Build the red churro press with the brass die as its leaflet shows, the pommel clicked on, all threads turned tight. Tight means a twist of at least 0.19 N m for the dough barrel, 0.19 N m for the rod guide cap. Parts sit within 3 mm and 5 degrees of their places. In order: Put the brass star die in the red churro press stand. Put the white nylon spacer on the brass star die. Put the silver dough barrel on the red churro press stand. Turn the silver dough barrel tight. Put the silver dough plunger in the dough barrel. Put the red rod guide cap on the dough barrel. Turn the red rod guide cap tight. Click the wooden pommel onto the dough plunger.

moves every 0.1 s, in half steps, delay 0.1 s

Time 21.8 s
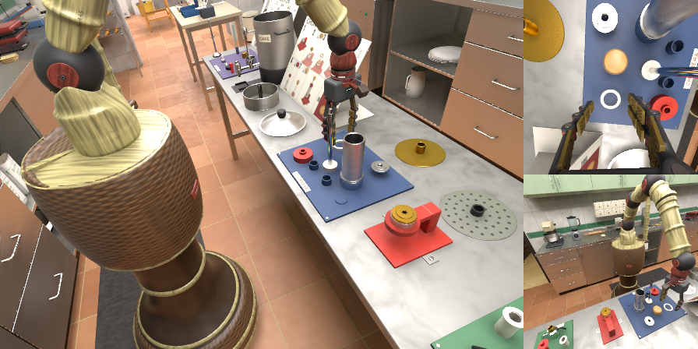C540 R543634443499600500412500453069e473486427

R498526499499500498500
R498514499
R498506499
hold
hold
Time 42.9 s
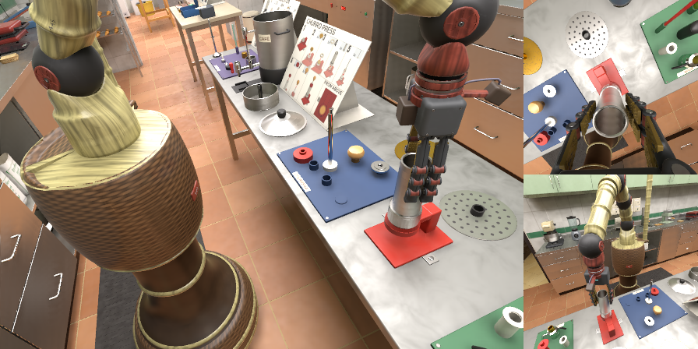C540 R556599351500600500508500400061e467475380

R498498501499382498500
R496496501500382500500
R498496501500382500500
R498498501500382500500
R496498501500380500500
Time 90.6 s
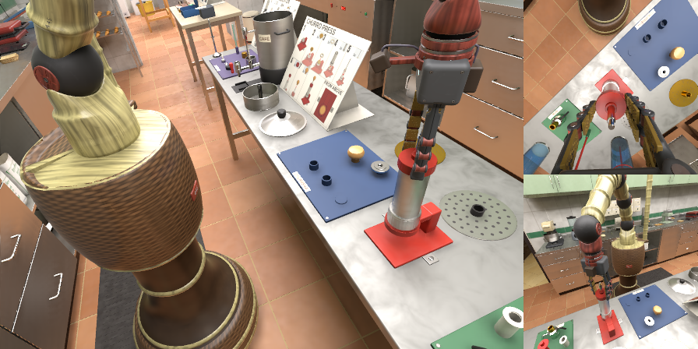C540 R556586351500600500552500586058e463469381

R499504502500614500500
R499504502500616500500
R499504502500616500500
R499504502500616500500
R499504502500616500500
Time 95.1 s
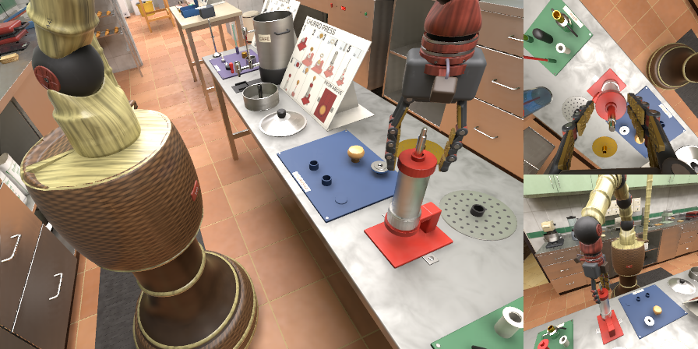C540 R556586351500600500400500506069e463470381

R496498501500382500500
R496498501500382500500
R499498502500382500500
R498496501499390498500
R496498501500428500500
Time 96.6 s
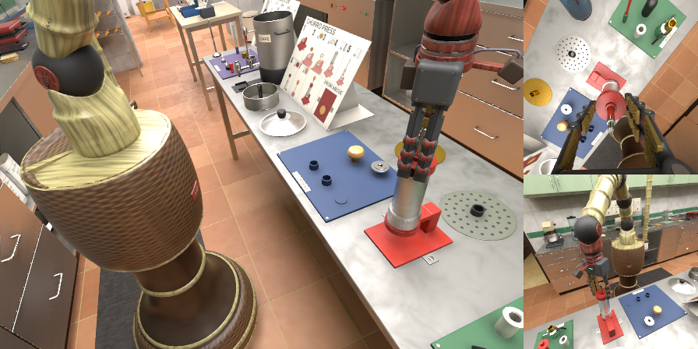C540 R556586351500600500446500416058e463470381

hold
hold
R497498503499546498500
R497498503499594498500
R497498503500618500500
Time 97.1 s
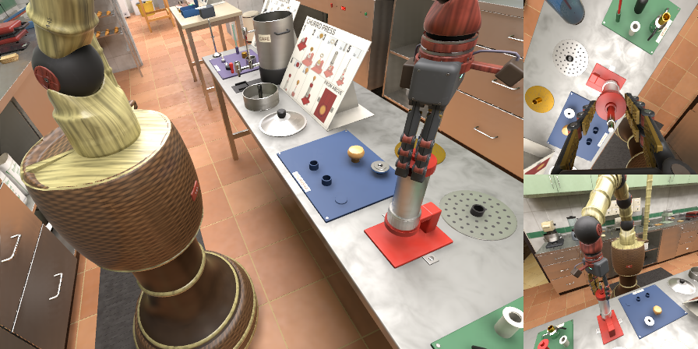C540 R556586351500600500423500436058e462470381

R497498503500618500500
R497498503500618500500
R497498503502618499500
R497498503502618499500
R497498503500620500500
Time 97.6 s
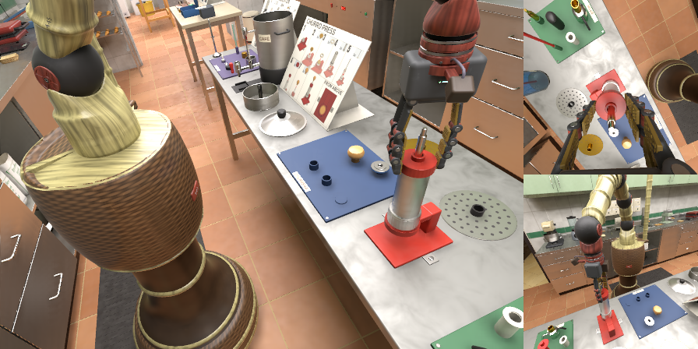C540 R556586351500600500406500534058e462470381

R497498503500620500500
R497498503500618500500
R497498503500618500500
R497498503500618500500
R497498503500618500500
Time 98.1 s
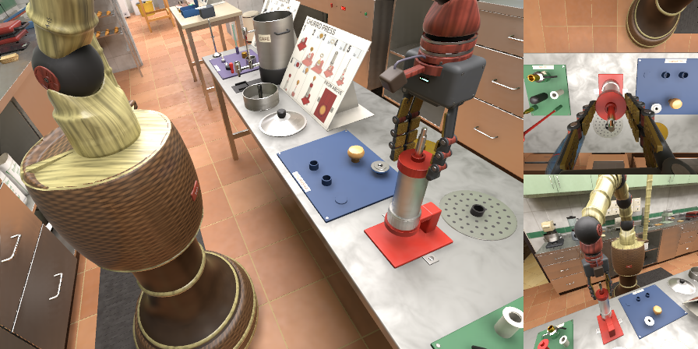C540 R556586351500600500482500598058e463470381

R499498502500618500500
R499498502500620500500
R499498502500620500500
R499498502500618500500
R499498502500618500500
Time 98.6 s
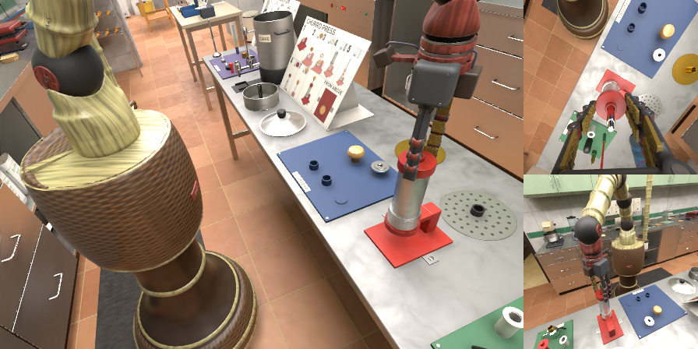C540 R556587351500600500576500565058e463470381

R499498502500618500500
R499498502500620500500
R499498502500620500500
R499498502500618500500
R499498502500618500500
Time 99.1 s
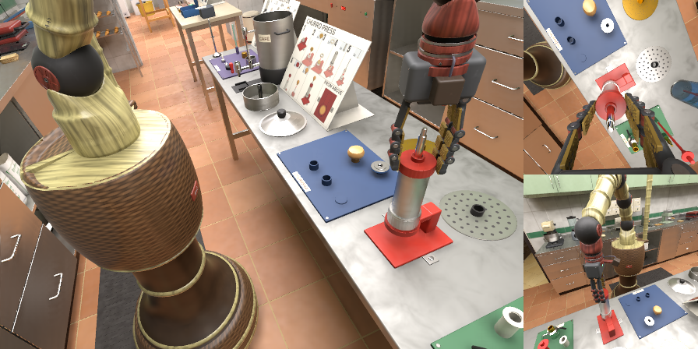C540 R556587351500600500594500467058e463470381

R499498502500618500500
R499498502500618500500
R499498502500618500500
R499498502500620500500
R499498502500612500511
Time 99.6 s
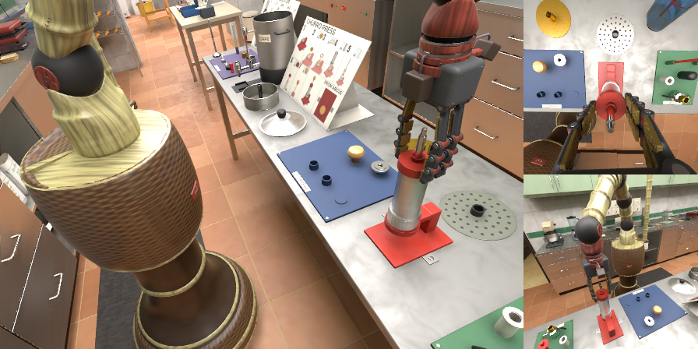C540 R556587351500600500519500402058e463470381

R499498502502572499500
R499498502502530499500
hold
hold
hold
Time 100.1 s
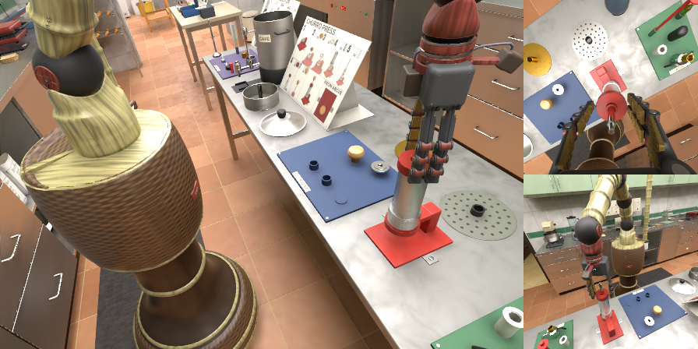C540 R556587351500600500487501401069e463470381

hold
hold
R496498499500452500500
R496498501500406500500
R498498501500382500500
R498498501500382500500
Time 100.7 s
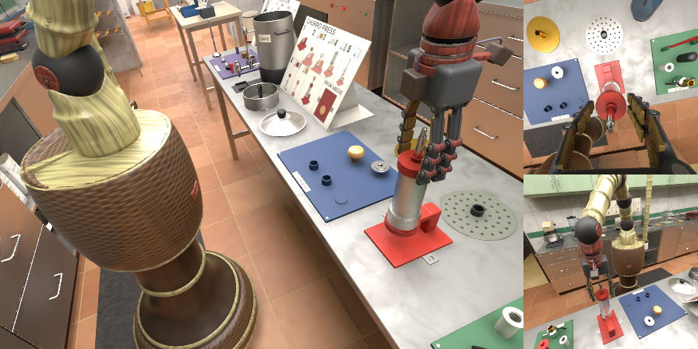C540 R556587351500600501537501407069e463470381

R496498501499382498500
R496496501499382498500
R496496501499382498500
R498498501500382500500
R496500501500382500500
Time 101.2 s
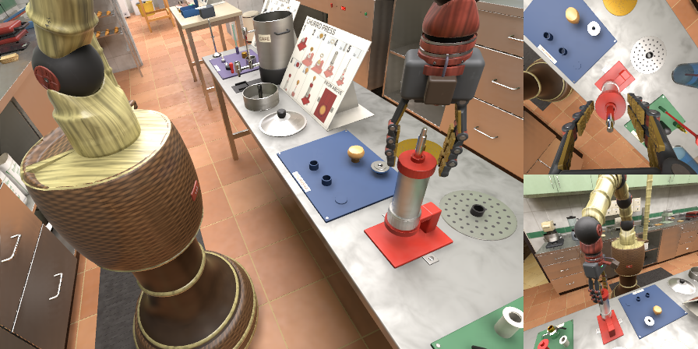C540 R556587351500600500599500485069e463470381

R498498501500380500500
R496498501500380500500
R496498501500382500500
R496498501500382500500
R498498501499382498500
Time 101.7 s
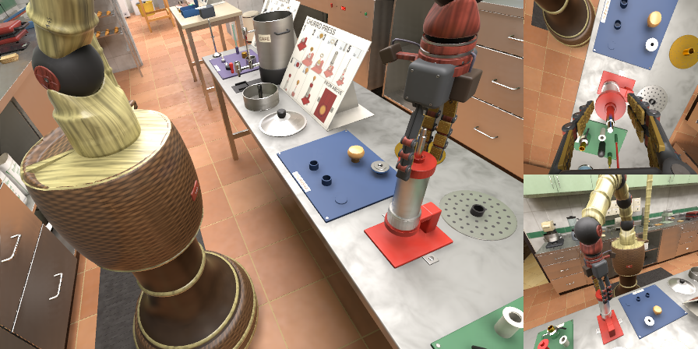C540 R556587351500600500562500578069e463470381

R498498501499382498500
R496498501500382500500
R496498501500382500500
R499498502500382500500
R498498501499382498500
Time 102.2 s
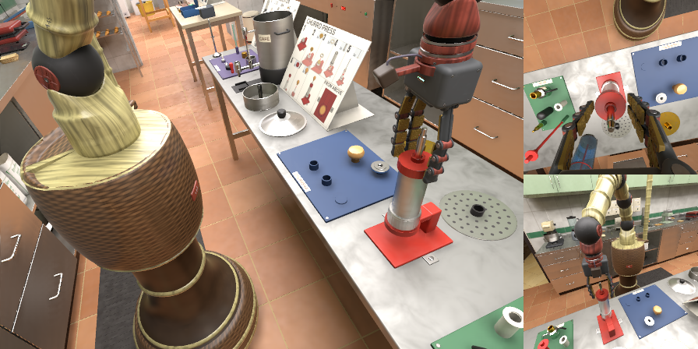C540 R556587351500600500464500593069e463470381

R498498501499382498500
R496498501500382500500
R496498501500382500500
R496498501500380500500
R496498501500380500500
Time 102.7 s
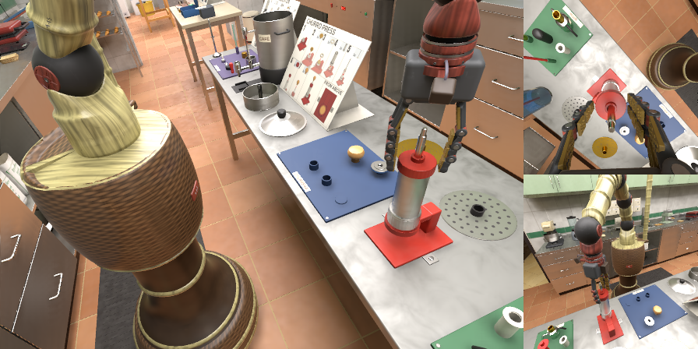C540 R556587351500600500401500516069e463470381

R497496503500382500500
R499498502501382498500
R498498501501382498500
R496498499500390500500
R496498501500428500500
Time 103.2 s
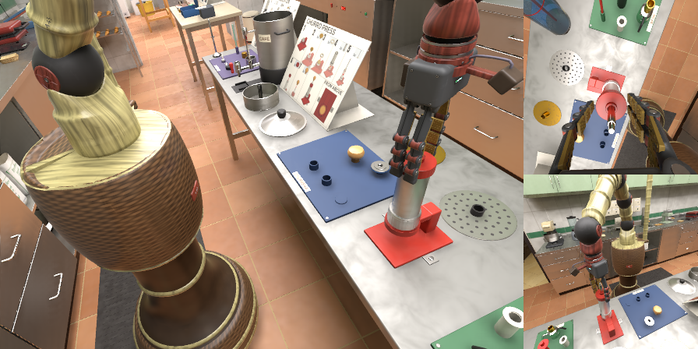C540 R556587351500600500435500424069e463470381

R499498502500470500500
hold
R496498501499500498478
R496498501
R496498501500502500500
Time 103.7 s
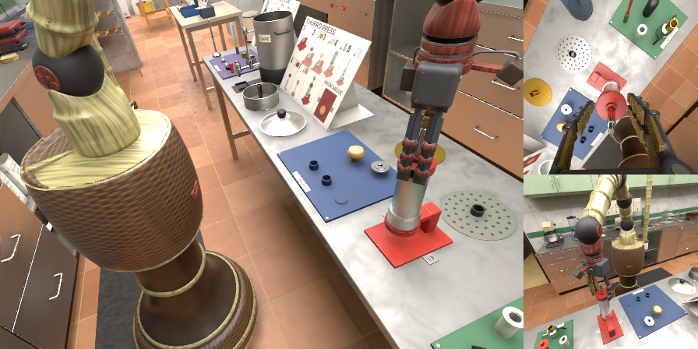C540 R556587351500600500446500416069e462470381

hold
hold
hold
hold
hold
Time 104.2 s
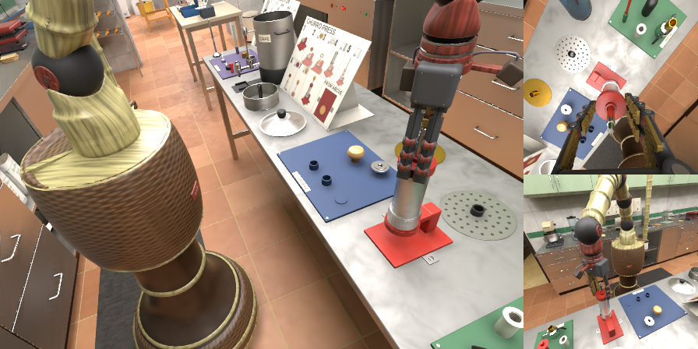C540 R556587351500600500446500416058e463470381

hold
hold
R499498502500546500500
R499498502500592500500
R499498502500618500500
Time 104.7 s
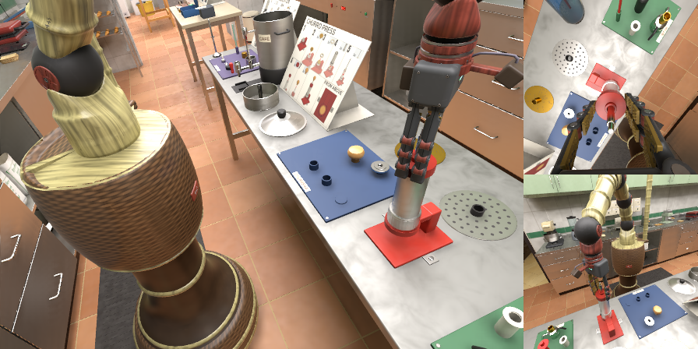C540 R556587351500600500423500436058e463470381

R499498502500620500500
R499498502500620500500
R499498502500620500500
R499498502500620500500
R499498502500620500500
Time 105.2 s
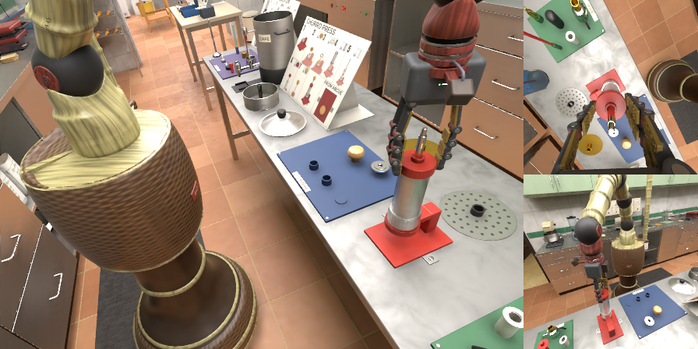C540 R556587351500600500406500534058e463470381

R499498502500620500500
R497498503500620500500
R497498503500620500500
R497498503500620500500
R497498503500618500500
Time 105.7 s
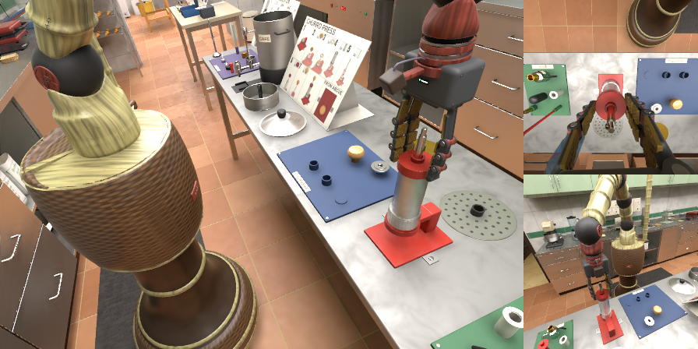C540 R556587351500600500482500598058e463470381

R497498503500618500500
R497498503500618500500
R497498503500618500500
R497498503500618500500
R497498503500620500500
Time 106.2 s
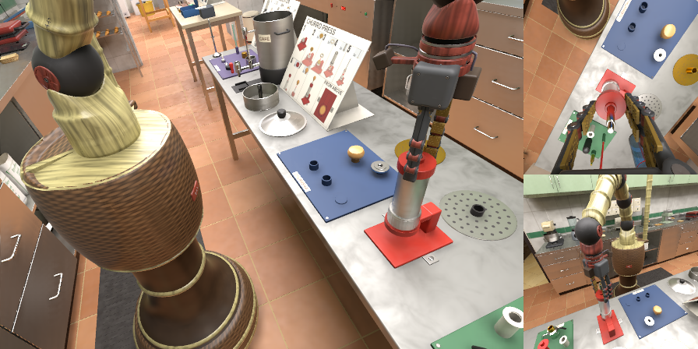C540 R556587351500600500575500566058e463470381

R499498502500620500500
R499498502500618500500
R499498502500618500500
R499498502500618500500
R499498502500618500500
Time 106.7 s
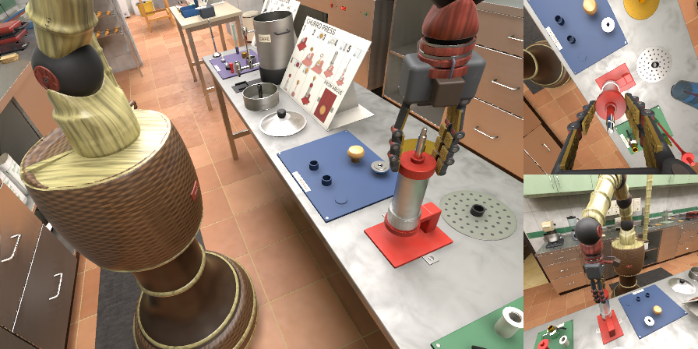C540 R556587351500600500595500468058e463470381

R499498502500618500500
R499498502500620500500
R499498502500620500500
R499498502500618500500
R499498502500610500511
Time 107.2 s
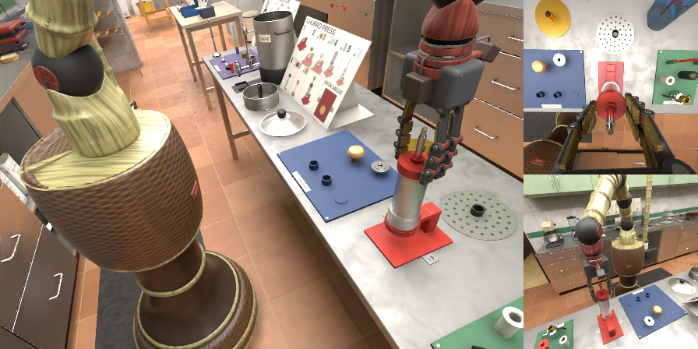C540 R556588351500600500520500402058e463471381

R499498502500572500500
R499498502502530499500
hold
hold
hold
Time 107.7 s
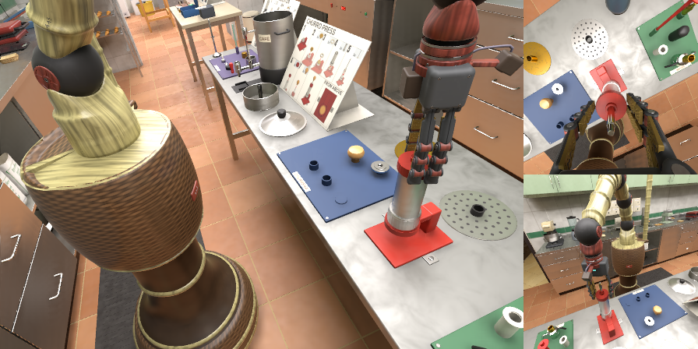C540 R556588351500600501487501401069e463471381

hold
hold
hold
R496498501500456500500
R496498501500414500500
R498498501499392498500
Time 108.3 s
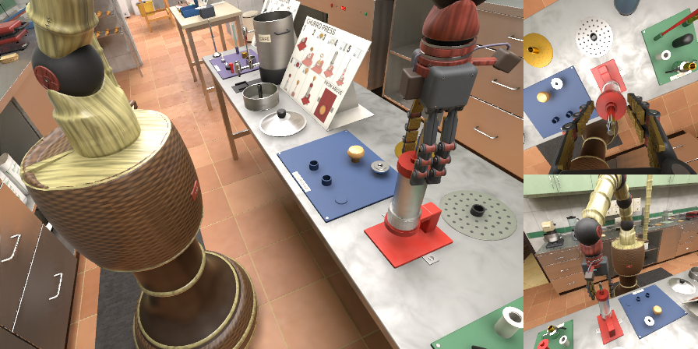C540 R556588351500600501516501401069e463471381

R498498501499390498500
R496498501500390500500
R496498501500390500500
R498498501500390500500
R498498501499390498500
